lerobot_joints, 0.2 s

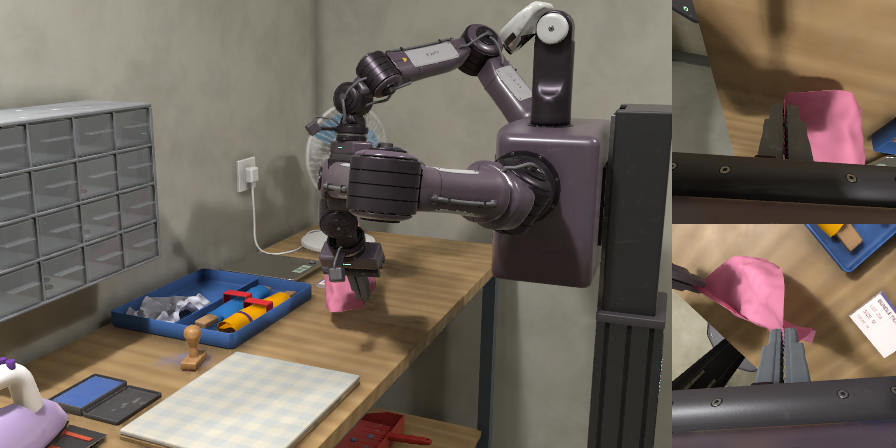R joints 140 19 -119 99 -60 47 -55, 463 -23 1063, -1 17 -98, 75 -65 -12, 2. L joints 121 67 -122 131 -52 21 72, 370 129 915, -2 -51 -86, 100 4 -5, 2. Torso joints 648. Base. Camera -156 1450 1405, 39 -89 -24, -92 -40 -1
{"right_j1.pos": 140.0, "right_j2.pos": 19.1, "right_j3.pos": -118.6, "right_j4.pos": 98.6, "right_j5.pos": -60.1, "right_j6.pos": 47.1, "right_j7.pos": -54.6, "right_grip.pos": 2, "left_j1.pos": 121.1, "left_j2.pos": 66.8, "left_j3.pos": -121.8, "left_j4.pos": 131.1, "left_j5.pos": -52.4, "left_j6.pos": 21.0, "left_j7.pos": 71.7, "left_grip.pos": 2, "t1.pos": 647.7, "forward.pos": 0.0, "left.pos": 0.0, "turn_left.pos": 0.0}

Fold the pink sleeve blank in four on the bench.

{"right_j1.pos": 138.0, "right_j2.pos": 18.0, "right_j3.pos": -120.7, "right_j4.pos": 98.4, "right_j5.pos": -57.8, "right_j6.pos": 44.4, "right_j7.pos": -53.6, "right_grip.pos": 0, "left_j1.pos": 124.9, "left_j2.pos": 65.1, "left_j3.pos": -122.5, "left_j4.pos": 132.9, "left_j5.pos": -55.8, "left_j6.pos": 21.0, "left_j7.pos": 75.2, "left_grip.pos": 3, "t1.pos": 647.9, "forward.pos": -0.1, "left.pos": 0.0, "turn_left.pos": 0.0}
